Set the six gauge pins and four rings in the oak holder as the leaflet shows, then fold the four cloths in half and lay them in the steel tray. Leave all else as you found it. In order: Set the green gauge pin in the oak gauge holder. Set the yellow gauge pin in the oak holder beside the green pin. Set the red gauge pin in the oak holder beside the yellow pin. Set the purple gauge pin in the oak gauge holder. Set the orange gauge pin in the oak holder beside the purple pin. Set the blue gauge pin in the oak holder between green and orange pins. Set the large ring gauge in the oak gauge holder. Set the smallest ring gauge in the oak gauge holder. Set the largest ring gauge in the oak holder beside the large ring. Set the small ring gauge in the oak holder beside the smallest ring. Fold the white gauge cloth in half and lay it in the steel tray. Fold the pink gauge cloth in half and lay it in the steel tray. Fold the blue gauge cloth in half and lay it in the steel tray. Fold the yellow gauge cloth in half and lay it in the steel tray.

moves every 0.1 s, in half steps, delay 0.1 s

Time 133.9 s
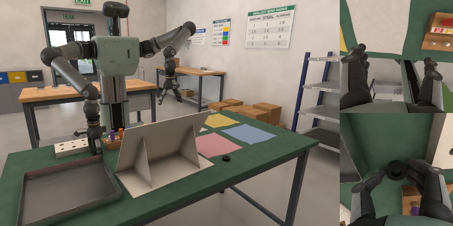C517 R402630496499600503448497586048t500466645i523531647m500532647r477532646e351512521 L498586590500600500414500449126t500576645i523426647m500426647r477426647e530470642

Rt500501500i500495500m500501500r500495500
Rt500499500i500495500r500495500
Ri500495500r500495500
Ri500495500m500499500r500495500
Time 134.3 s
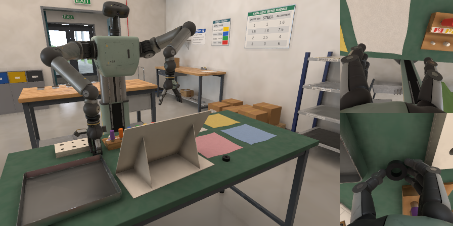C517 R402630496499600503448497586047t500467645i523526647m500532647r477526646e351512521 L498586590500600500414500449126t500576645i523426647m500426647r477426647e530470642

Ri500495500m500499500r500495500
Ri500495500r500495500
R500500500t500501500i500499500r500499500
Rt500506499i500498499m500497499r500499499
Rt500510498i500497498m500495499r500497498
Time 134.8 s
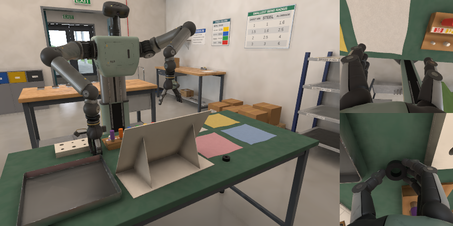C517 R402630496499600503448497586047t500466645i523521647m500531647r477522647e351512521 L498586591500600500414500449126t500576645i523426647m500426647r477426647e530470642

Rt500512497i500495498m500494499r500494498
R499498502
Rt500510498i500494499m500493499r500493499
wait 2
R499494502
R499490502
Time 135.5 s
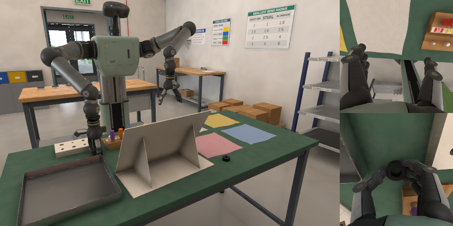C517 R402630496499600503448497586044t500468645i523520646m500530646r477521647e351512521 L498586590500600500414500449126t500576645i523426647m500426647r477426647e530470642

R500482500e506488498
R500476500e506482498
R499472502
R499470502
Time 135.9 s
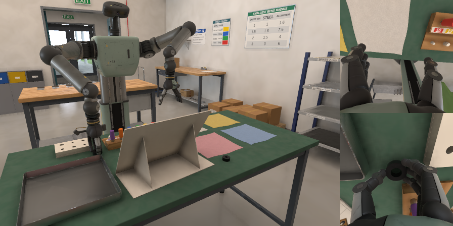C517 R402628496499600503448497586044t500468645i523520646m500530646r477521647e351509521 L498586590500600500414500449126t500576645i523426647m500426647r477426647e530470642

R499470502
R499470502
R498472507500502500500
R497474511500504500500
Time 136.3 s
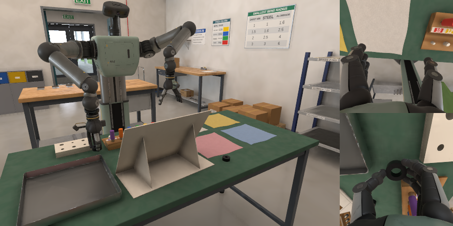C517 R402622496499600502448497586044t500468645i523520646m500530646r477521647e349505521 L498586590500600500414500449126t500576645i523426647m500426647r477426647e530470642

R495474518500508500500
R491472525500512500500
R489474534500516500500
R488476539500520500500
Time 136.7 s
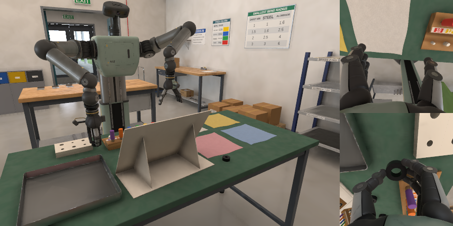C517 R401616500499600502454497589044t500468645i523520646m500530646r477521647e344503522 L498586590500600500414500449126t500576645i523426647m500426647r477426647e530470642

R487480541498524501500
R488486545500526500500
R490494546500528500500
R490498546501530502500
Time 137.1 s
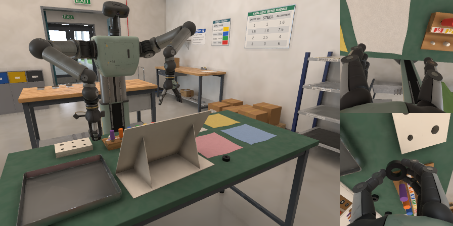C517 R399612509500600502470498595044t500468645i523520646m500530646r477521647e338502523 L498586590500600500414500449126t500576645i523426647m500426647r477426647e530470642

R492498544501532502500
R493498543500534500500
R494498539500534500500e492502500
R498498536502536499500e496504501
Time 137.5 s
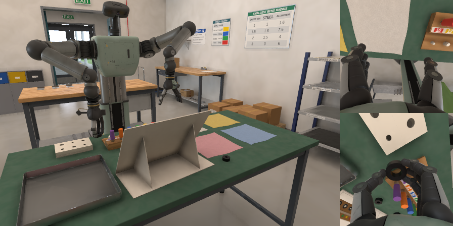C517 R397613518500600501494499600044t500468645i523519646m500530646r477521647e334503523 L498586590500600500414500449126t500576645i523426647m500426647r477426647e530470642

R505498532500536500500e504506499
R509500533500538500500e510508497
R518500534500538500500e517506495
R523498537500538500500
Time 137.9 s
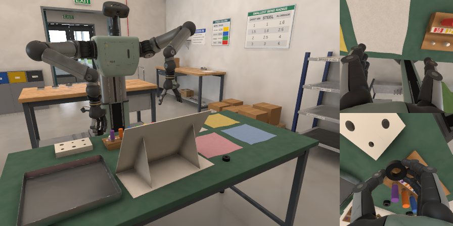C517 R398613525500600501522499597044t500468645i523520646m500530646r477521647e334504523 L498586590500600500414500449126t500576645i523426647m500426647r477426647e530470642

R530498539500538500500
R534498538501536498500
R537500537502534499500
R541500536500534500500
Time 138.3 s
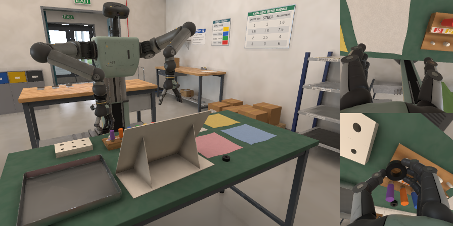C517 R404613533501600501549498587044t500468645i523520646m500530646r477521647e339507522 L498586590500600500414500449126t500576645i523426647m500426647r477426647e530471642

R545500533500534500500
R544498531500532500500
R543498527500528500500
R544498529499526498500
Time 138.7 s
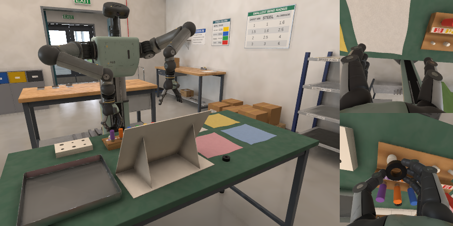C517 R414614540501600501569498572044t500468645i523519646m500530646r477521647e350510521 L498586590500600500414500449126t500576645i523426647m500426647r477426647e530471642

R539500527499524498500
R536498523502522499500
R528498519502516499500e534500503
R521498517500512500500
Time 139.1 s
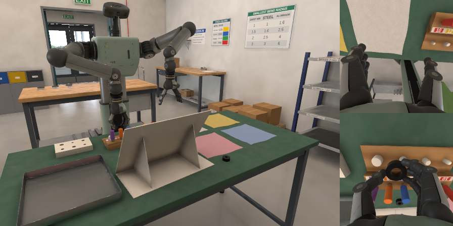C517 R423614545502600501581498558044t500468645i523519646m500530646r477521647e359512522 L498586591500600500414500449126t500576645i523426647m500426647r477426647e530471642

R516498512500510500500
R508500508499506498500
hold
R499496502500500500500
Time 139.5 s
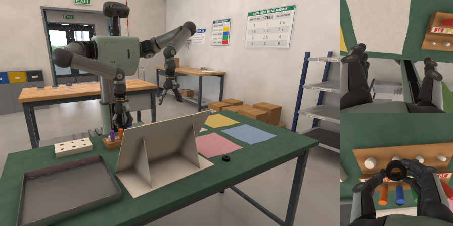C517 R427614548502600501586498552044t500468645i523519646m500530646r477521647e364512522 L499586591500600500414500449126t500576645i523426647m500426647r477426647e530470642

hold
hold
R498500501
R498504501
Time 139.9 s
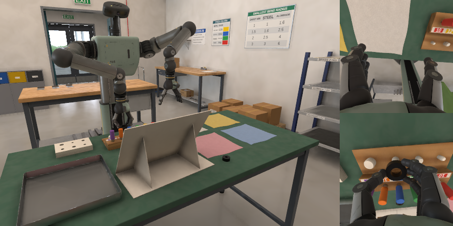C517 R427614548502600501586498552044t500468645i523519646m500530646r477521647e364512522 L498586591500600500414500449126t500576645i523426647m500426647r477426647e530470642

R496510501
R497514503
R497516503
R499518502
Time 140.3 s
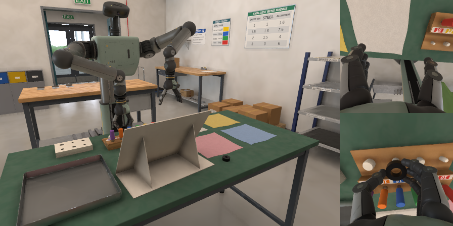C517 R427617548502600501586498552044t500468645i523519646m500530646r477521647e364514522 L498586591500600500414500449126t500576645i523426647m500426647r477426647e530470642

R499518502
R497514503
R496510501
R498506501
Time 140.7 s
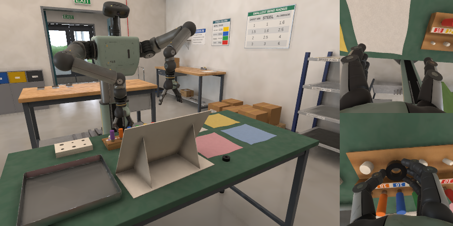C517 R427621548502600501586498552044t500468645i523519646m500530646r477521647e365517523 L499586591500600500414500449126t500576645i523426647m500426647r477426647e530470642

hold
hold
R499498502
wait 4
R498500501
R500502500
